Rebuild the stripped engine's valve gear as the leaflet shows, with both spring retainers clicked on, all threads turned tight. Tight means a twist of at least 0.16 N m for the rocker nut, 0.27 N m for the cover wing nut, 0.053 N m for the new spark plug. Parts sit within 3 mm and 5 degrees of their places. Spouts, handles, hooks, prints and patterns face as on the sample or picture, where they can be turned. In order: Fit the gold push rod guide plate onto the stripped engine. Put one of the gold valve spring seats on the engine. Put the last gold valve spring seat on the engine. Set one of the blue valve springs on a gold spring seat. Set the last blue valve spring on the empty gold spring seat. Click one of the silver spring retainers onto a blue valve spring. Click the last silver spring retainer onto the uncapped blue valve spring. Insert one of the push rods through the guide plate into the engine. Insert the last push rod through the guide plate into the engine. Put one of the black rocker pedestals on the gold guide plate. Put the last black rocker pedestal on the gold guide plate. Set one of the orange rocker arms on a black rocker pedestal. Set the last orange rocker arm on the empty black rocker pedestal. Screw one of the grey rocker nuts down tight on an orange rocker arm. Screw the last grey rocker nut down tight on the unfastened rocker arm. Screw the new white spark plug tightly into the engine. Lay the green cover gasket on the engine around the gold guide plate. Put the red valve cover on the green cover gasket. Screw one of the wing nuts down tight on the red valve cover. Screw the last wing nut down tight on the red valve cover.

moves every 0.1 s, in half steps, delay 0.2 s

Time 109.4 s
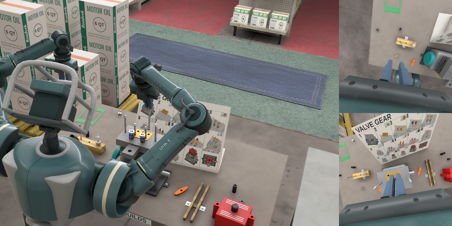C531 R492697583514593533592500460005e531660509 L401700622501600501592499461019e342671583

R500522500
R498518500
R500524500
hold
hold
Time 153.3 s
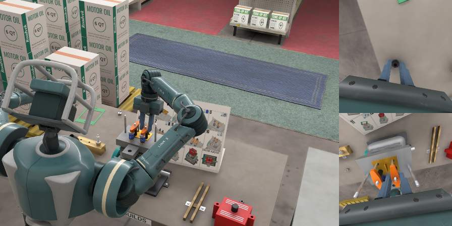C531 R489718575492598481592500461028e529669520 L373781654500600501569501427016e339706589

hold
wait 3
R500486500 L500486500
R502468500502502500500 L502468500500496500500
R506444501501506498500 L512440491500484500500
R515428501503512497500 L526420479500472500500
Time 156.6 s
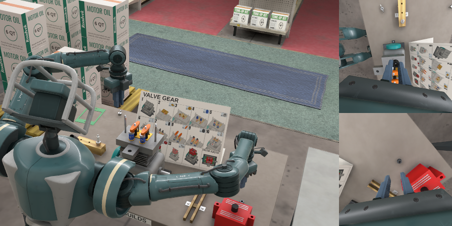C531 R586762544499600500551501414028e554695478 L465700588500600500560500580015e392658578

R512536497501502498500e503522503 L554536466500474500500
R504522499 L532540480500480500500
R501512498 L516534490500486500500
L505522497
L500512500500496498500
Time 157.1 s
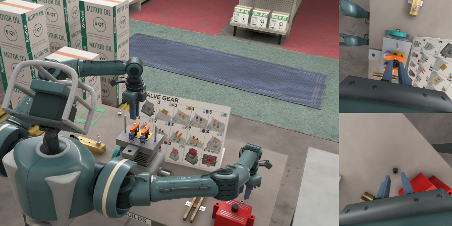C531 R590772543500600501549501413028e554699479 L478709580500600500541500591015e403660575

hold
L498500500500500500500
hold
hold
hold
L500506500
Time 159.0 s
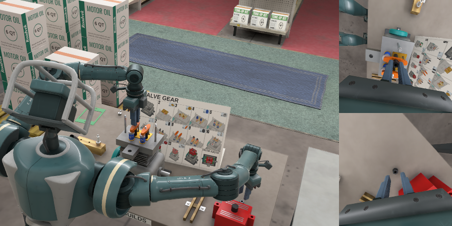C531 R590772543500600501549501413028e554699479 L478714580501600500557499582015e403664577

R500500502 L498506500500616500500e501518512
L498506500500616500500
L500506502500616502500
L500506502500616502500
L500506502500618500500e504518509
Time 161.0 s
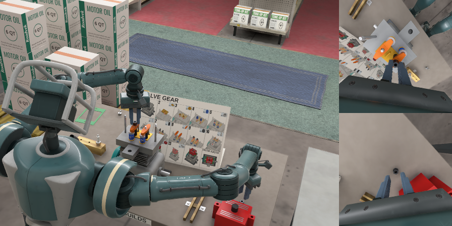C531 R590771544500600501549501413028e554699479 L478714580501600500400501504015e405678584

L501502496500616502500e498498499
L499502496500618500500e498494500
L499502496500618500500
L499500496500610502500e504508501
L499500496500570502500
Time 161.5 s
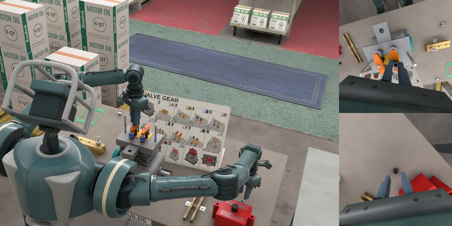C531 R590771543500600501549501413028e554699479 L478714580501600501453500588015e405679584

L500500498500528500500
hold
hold
L498500499500502500510
L498500499500502500509
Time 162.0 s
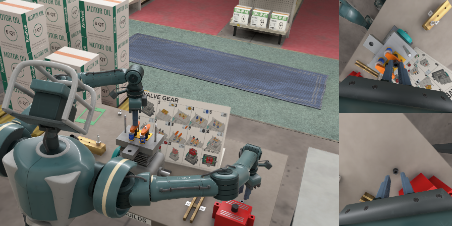C531 R590772543500600501549501413028e554699479 L478714580501600501492500600015e405679584

hold
hold
L500500500500492500500
L500498500500452500500
L500498500500410500500e497482495
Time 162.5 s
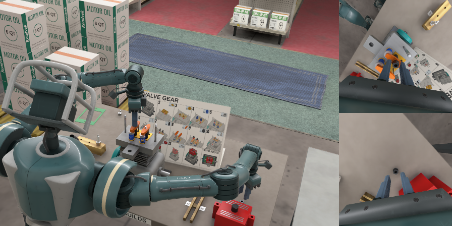C531 R590771543500600501549501413028e554699479 L478714580501600501493500600024e405679584

L502496500500390500500
L500496500500384500500
L500498500500384500500e495486495
L500500500500384500500
L500500500500384498500
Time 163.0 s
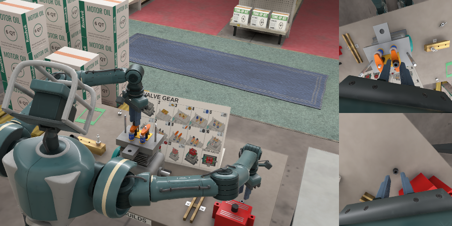C531 R590771543500600501549501413028e554699479 L478713580501600501421500561024e405676583

L500500500500384498500e495484495
L500500500500384500500
L500500500500384500500
L500500500500384500500e496482493
L498500500500384500500
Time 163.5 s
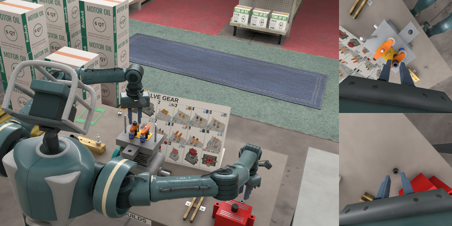C531 R590771543500600501549501413028e554699479 L478713580501600500407501462024e404672582

L500500500500384500500e498480490
L500500500500384498500
L500498500500384498500e497476488
L500500500500384500500
L500500500500384500500
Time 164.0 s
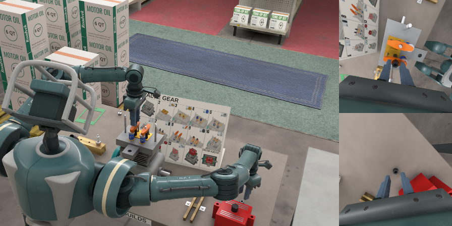C531 R590772543500600501549501413028e554699479 L478713580501600500486501401024e403667579

L500500500500384500500e499480488
L500500500500384500500
L500500500500384500500e500476484
L500500500500384498500
L500500500500384498500e499474480
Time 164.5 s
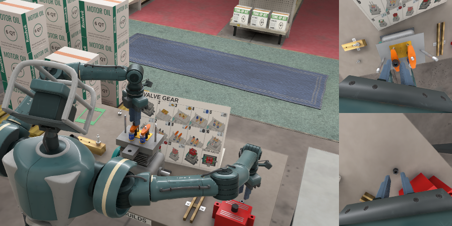C531 R590771543500600501549501413028e554698479 L478713580500600500579500439024e403661576

L500500500500384500500
L500498500500384500500
L500500500500384500500e503476477
L498502500500384500500
L500500500502384500500e502488489
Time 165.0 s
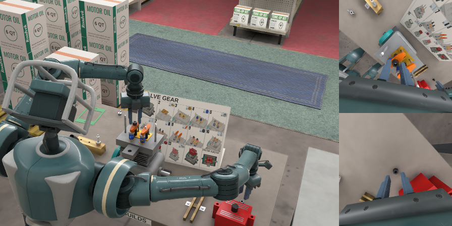C531 R590772543500600501549501413028e554699479 L478713580501600500592499538024e403655571

L500502500502384500500
L500504500500384498500
L500504498500392498500e510470458
L500502500500432500500e512472456
L500498500500474500500
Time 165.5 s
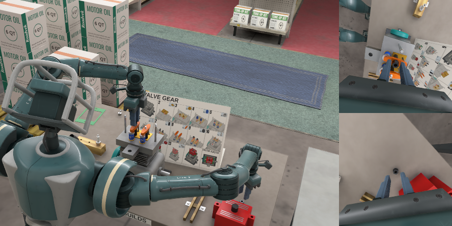C531 R590772543500600501549501413028e554699479 L478714580501600500513500599024e404651565

hold
L500500500500500500476
hold
L500500500
hold
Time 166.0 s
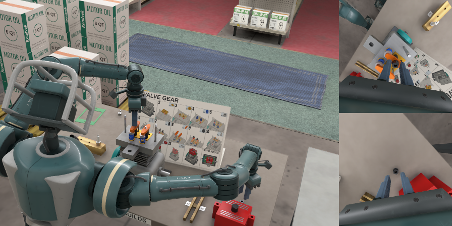C531 R590771544500600501549501413028e554699479 L478714580501600500493500600016e405649562

L500500500500508500500
L500500498500548500500e492516527
L500500500500590500500
L500500500500612500500
L500500498500616500500
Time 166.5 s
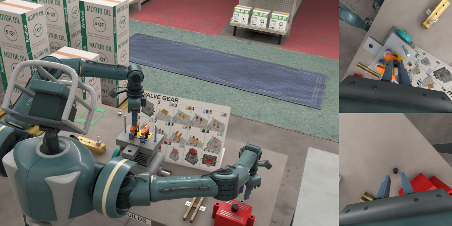C531 R590771544500600501549501413028e554699479 L478714580501600501515499599015e404652567

L500502498500614500500e497522523
L500502498500616502500
L500502498500616502500
L500502498499616502500e500522518
L500502498499616502500
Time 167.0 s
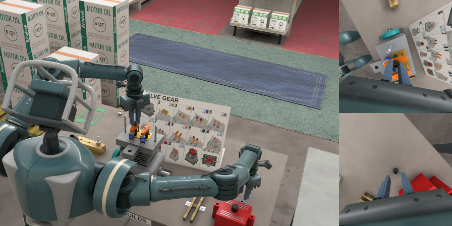C531 R590772544500600501549501413028e554699479 L478714580501600501593499537015e402659574

L500502498500616502500
L500502498500616502500e502522516
L500502498500616502500
L500502498500616502500e502516510
L500502498500616502500e503512505
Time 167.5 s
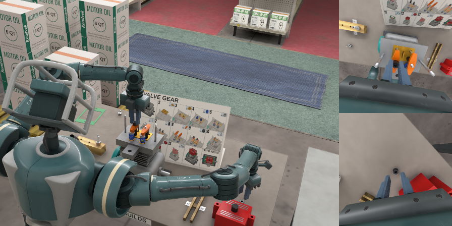C531 R590771544500600501549501413028e554698479 L478714580501600501579499438015e402664578

L500502498500616502500
L500502498500616502500e504518509
L500502498500616502500
L500502498500616502500
L500502498500616502500e504518507
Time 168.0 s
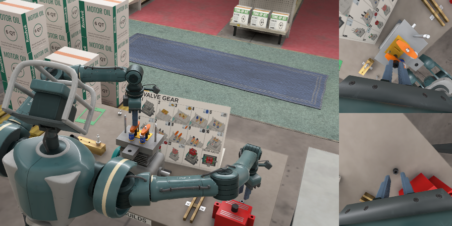C531 R590771544500600501549501413028e554698479 L478714580502600500486501401015e403669581

L500502498500616502500
L500502498500616502500e503512503
L500502500500616502500
L500502500500618502500
L500502500500618502500e503516505
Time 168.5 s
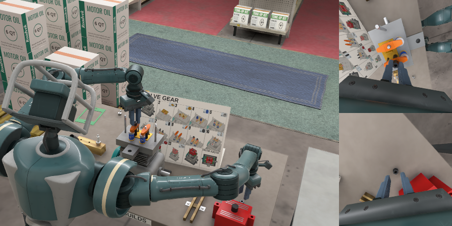C531 R590772544500600501549501413028e554699479 L478714580501600500407501462015e404673582

L500502500500616500500
L500502500500616500500
L500502500500616502500e504510501
L500502500500616500500
L502502500500616500500
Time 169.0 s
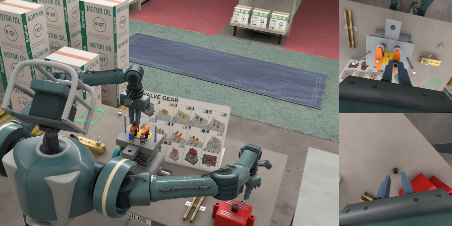C531 R590771543500600501549501413028e554699479 L478714580501600500421501562015e404677584

L502502500500608502500
L501502498500570500500
L501502498500528500500
hold
hold
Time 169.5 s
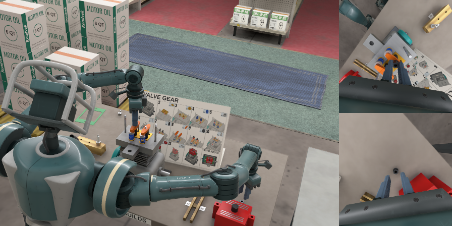C531 R590771544500600501549501413028e554699479 L478714580501600500492500600015e405680584

L501502498500500500510
L501502498500500500509
hold
hold
L500500502500490500500e498492499
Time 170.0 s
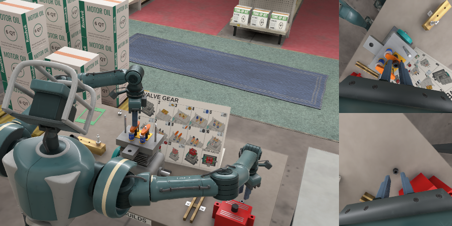C531 R590772543500600501549501413028e554699479 L478714580501600500494500600024e406680584

L500498502500452500500e495486497
L500496500500410498500
L498496500500388500500
L498496500500384500500e497484495
L500496500500384500500
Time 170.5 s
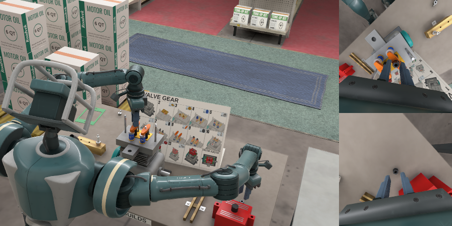C531 R590771543500600501549501413028e554699479 L478714580501600500453500588024e405678584

L500498500502384500500
L500500500500384500500e497484495
L500500500500384500500
L500500500500384498500
L500502500500384500500e494482493
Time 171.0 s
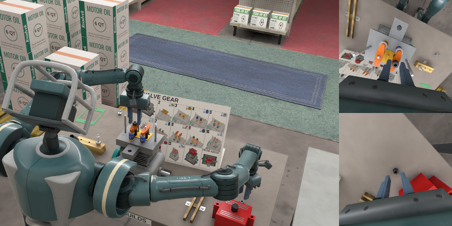C531 R590771544500600501549501413028e554699479 L478714580500600500400500503024e404674583

L500500500500384500500
L502498500500384500500
L500500500500384500500e498482492
L500500500500384500500
L500500500500384500500e495478489
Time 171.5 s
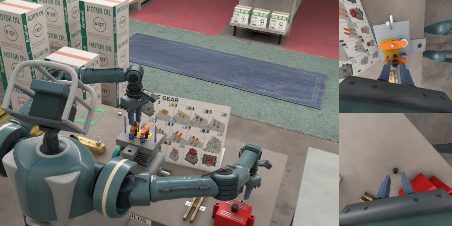C531 R590771543500600501549501413028e554699479 L478714580501600500447500415024e403670581

L500500500500384500500
L500500500502384500500
L500500500501384498500e497478486
L500500500500384498500
L500498500500384498500e498476484
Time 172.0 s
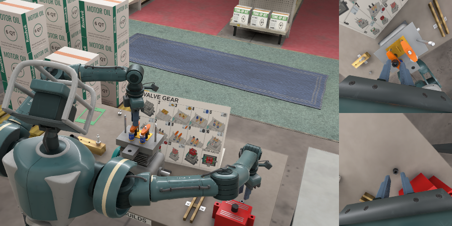C531 R590772543500600501549501413028e554699479 L478714580500600501547500412024e403664578

L500500500500384500500
L500500500500384500500e502474481
L500500500500384500500
L500498500500384498500e501476479
L498500500500384498500
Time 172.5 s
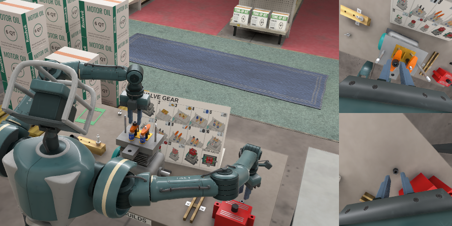C531 R590771543500600501549501413028e554698479 L478714580501600501600499497024e403658573

L498500500500384500500e503476477
L500502500500384500500
L502502500500384500500e507476471
L500504500500384500500
L500502500500392500500e508476465
